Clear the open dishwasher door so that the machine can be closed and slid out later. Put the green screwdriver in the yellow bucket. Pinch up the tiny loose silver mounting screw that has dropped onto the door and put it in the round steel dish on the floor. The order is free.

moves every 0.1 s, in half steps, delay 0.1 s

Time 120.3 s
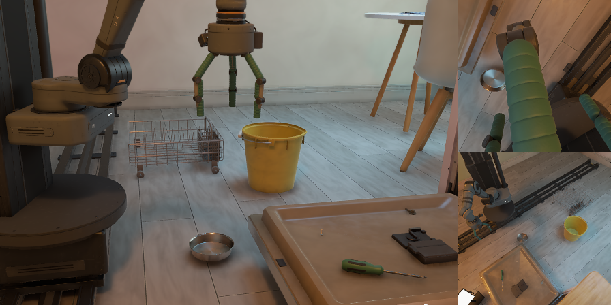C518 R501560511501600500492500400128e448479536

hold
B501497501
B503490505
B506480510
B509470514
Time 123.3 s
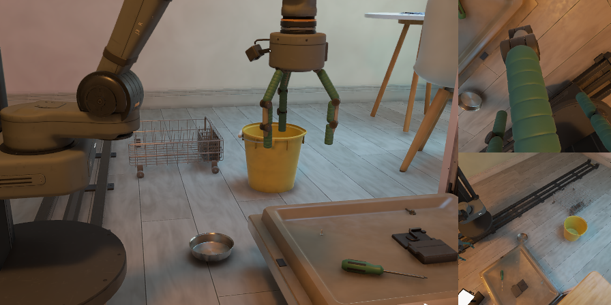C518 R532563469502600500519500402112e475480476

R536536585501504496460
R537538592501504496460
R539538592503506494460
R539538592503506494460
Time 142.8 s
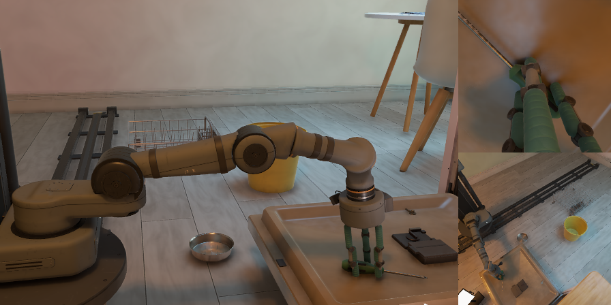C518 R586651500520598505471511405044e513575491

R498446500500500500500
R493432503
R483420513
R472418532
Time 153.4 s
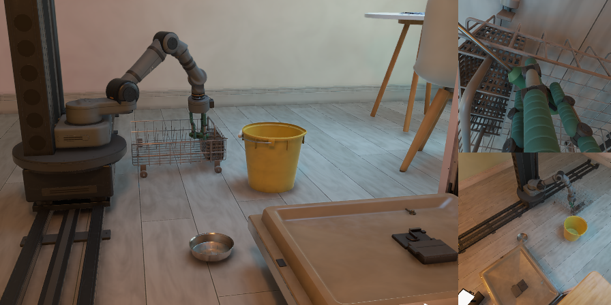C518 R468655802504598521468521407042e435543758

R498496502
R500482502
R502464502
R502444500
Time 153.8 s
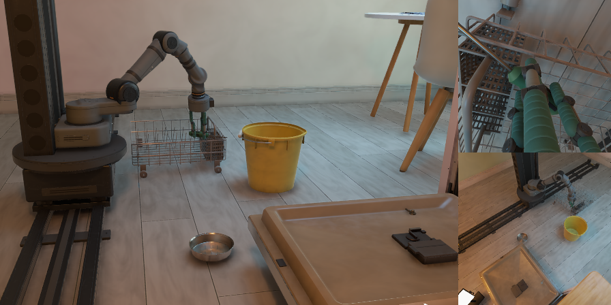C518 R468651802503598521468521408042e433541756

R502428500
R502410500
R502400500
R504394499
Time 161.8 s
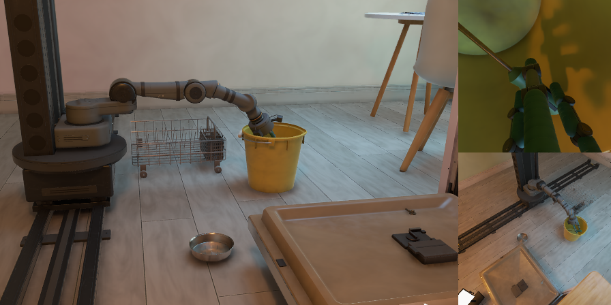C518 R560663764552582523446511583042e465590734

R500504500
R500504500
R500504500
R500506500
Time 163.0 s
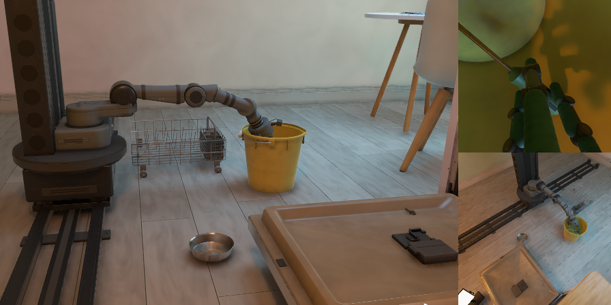C518 R560668764552582523446511583042e465595734

R500510500e500510500
R500504500
R498512500
R500512500e500514502
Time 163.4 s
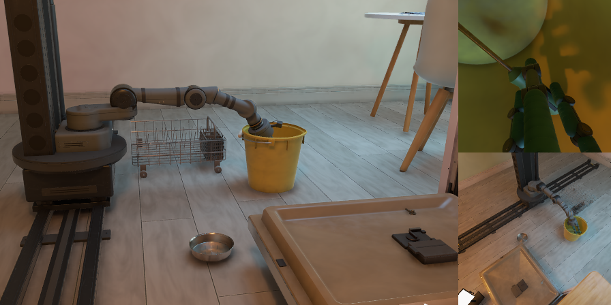C518 R560670764552582523446511583042e465596734

R500510500
R500510500
R502506498e502512498
R500512500
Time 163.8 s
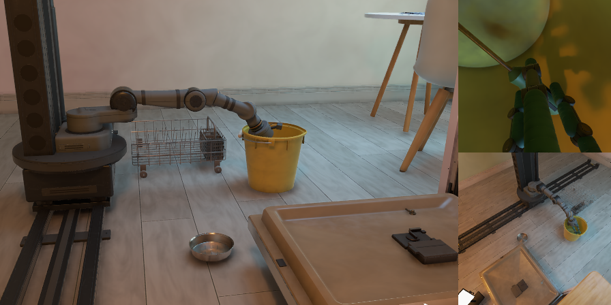C518 R560673764552582523446511583042e465599734

R500510500
R500506500
R500510500e500510500
R500508500
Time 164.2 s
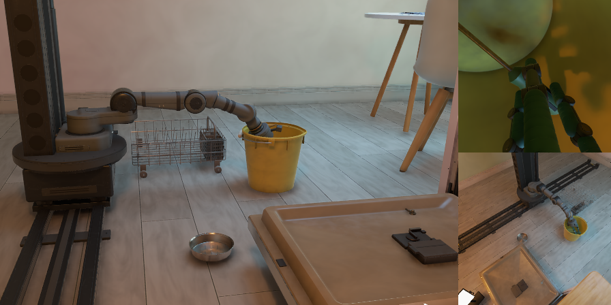C518 R560675764552582523446511583042e465601734

R500508500e502510500
R502504500e500510500
R500508500e502510500
R500504500
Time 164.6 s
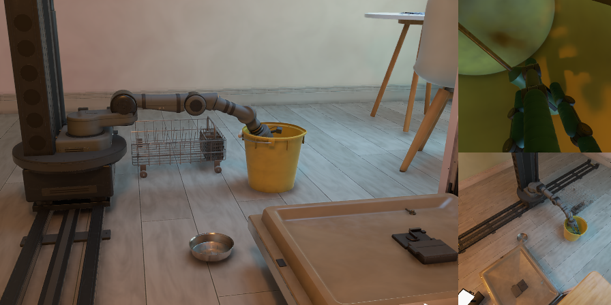C518 R560677764552582523446511583042e465603734

R500504500
R500504500
hold
R500502500
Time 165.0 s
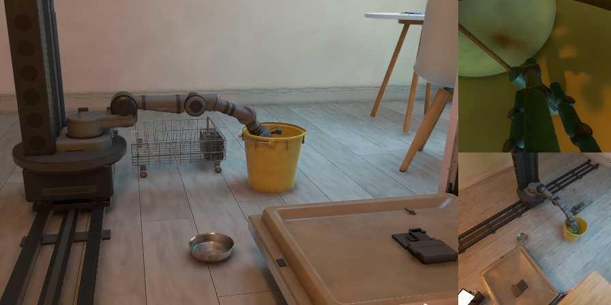C518 R560677764552582523446511583042e465604734

R500502500e502504500
hold
hold
hold
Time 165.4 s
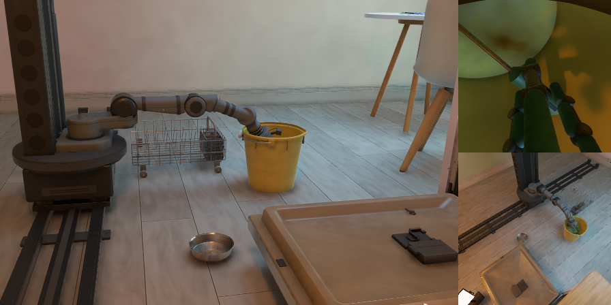C518 R560678764552582523446511583042e465604734

hold
hold
R500504500
R498508500
R498510500
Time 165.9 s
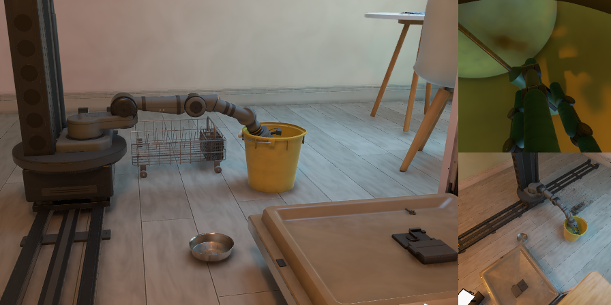C518 R560679764552582523445511583042e465604734

R500510498
R500508498
R500498500
hold
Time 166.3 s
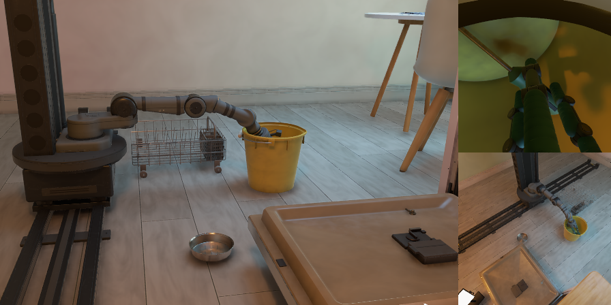C518 R559680764552582523445511583042e465605734

hold
hold
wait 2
R502500500500500500514
hold
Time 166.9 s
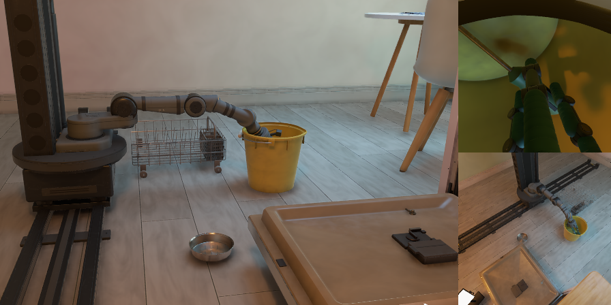C518 R559679764552582523446511583042e465605734

hold
R500500500
R500500500
R500488500
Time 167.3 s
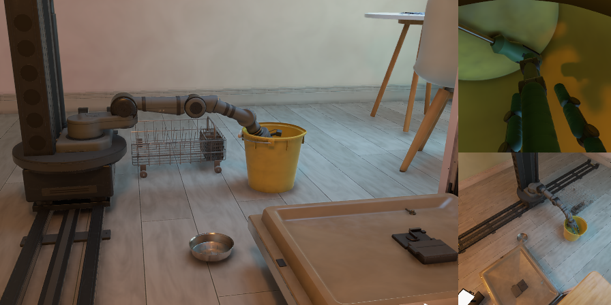C518 R560679764552582523446511583056e465605734

R500472500
R500452500
R500438500
R498422502
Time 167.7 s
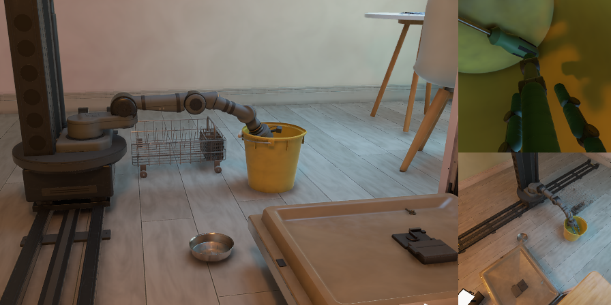C518 R560672764552582523446511583056e465597734

R496410499
R494402499
R490400496
R487402496
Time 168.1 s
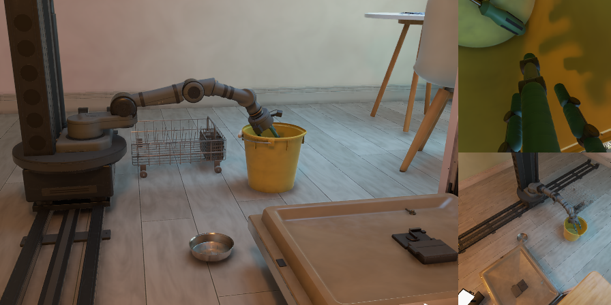C518 R559652764553582523446511583056e462584734

R485402495
R483408495
R483414495
R485428495
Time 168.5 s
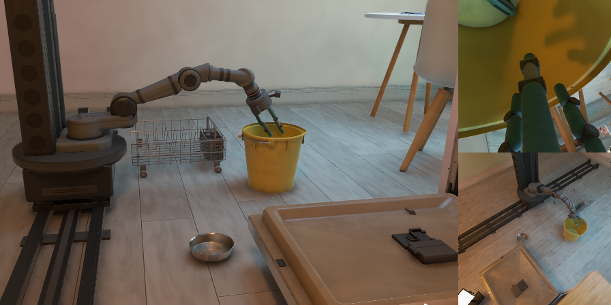C518 R555631763553582523446511583056e459574733

R487438496
R488450498
R490462496
R494480499
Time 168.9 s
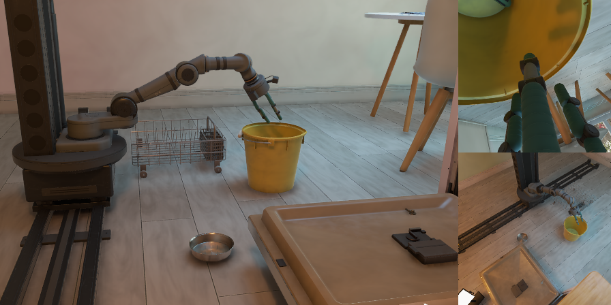C518 R552618762552582523446511583056e457570732

hold
hold
hold
hold
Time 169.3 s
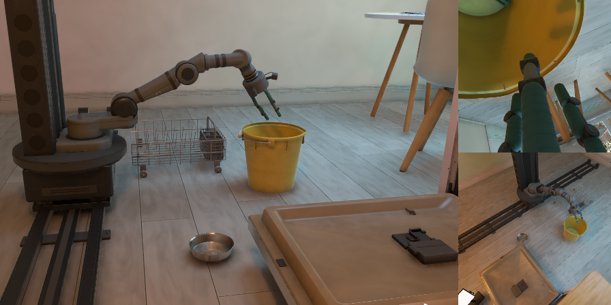C518 R552617762552582523446511583056e457570732

hold
hold
hold
hold
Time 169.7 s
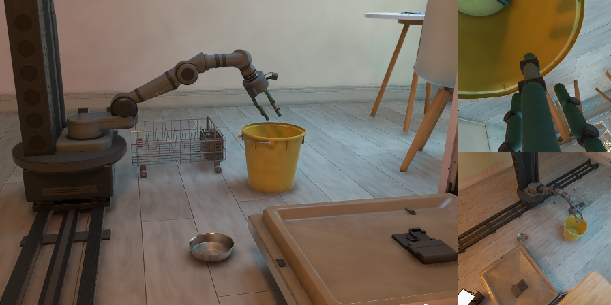C518 R552617762552582523446511583056e457570732

hold
hold
hold
hold
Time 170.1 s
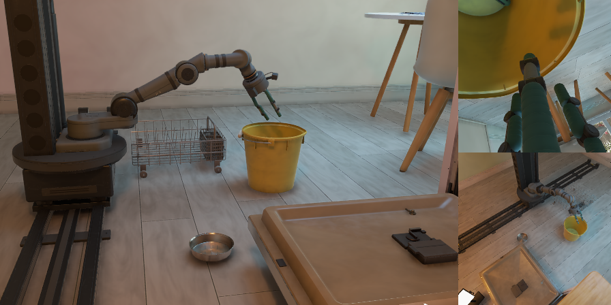C518 R552617762552582523446511583056e457570732

done
